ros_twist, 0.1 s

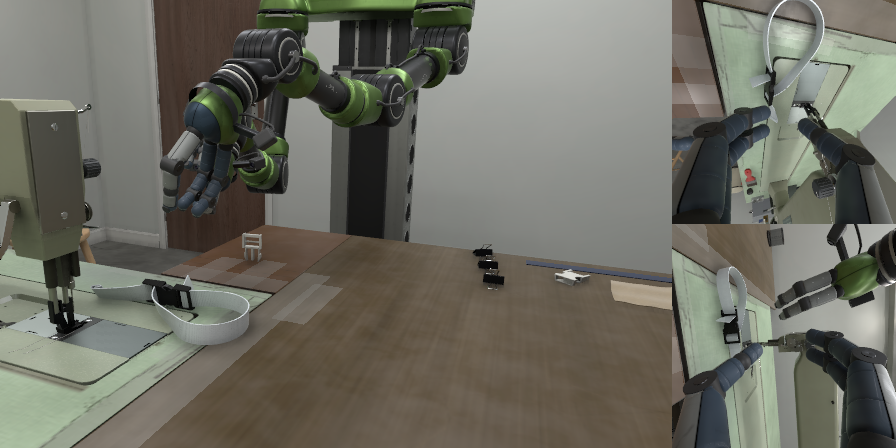R 779 -23 150, 94 32 -11, 10 2 99, 47, tips 0 -33 145, 12 32 146, -12 32 146. L 895 36 149, 27 -29 -92, 96 8 25, 30, tips 0 24 146, 12 -23 147, -12 -23 147. Camera 1416 436 280, -91 -33 -24, -35 94 3

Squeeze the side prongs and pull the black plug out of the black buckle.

right_twist: {linear: {x: -0.002, y: -0.001, z: -0.044}, angular: {x: 0.00, y: 0.00, z: 0.00}}
right_gripper: {position: 0.047}
right_thumb: {thumb_x: 0.000, thumb_y: 0.000, thumb_z: 0.000}
right_index: {index_x: 0.000, index_y: 0.000, index_z: 0.000}
right_middle: {middle_x: 0.000, middle_y: 0.000, middle_z: 0.000}
left_twist: {linear: {x: -0.002, y: 0.002, z: -0.044}, angular: {x: 0.00, y: 0.00, z: 0.00}}
left_gripper: {position: 0.030}
left_thumb: {thumb_x: 0.000, thumb_y: 0.000, thumb_z: 0.000}
left_index: {index_x: 0.000, index_y: 0.000, index_z: 0.000}
left_middle: {middle_x: 0.000, middle_y: 0.000, middle_z: 0.000}
